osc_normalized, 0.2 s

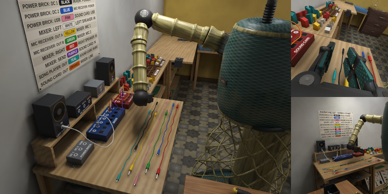R 521 -300 122, -34 -84 -41, -92 40 -5, 34. Base. Camera 741 909 762, -14 -87 -46, -99 15 2

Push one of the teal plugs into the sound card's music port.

[-0.032, 0.072, -0.182, -0.022, 0.084, 0.020, 0.40, 0.000, 0.000, 0.000]
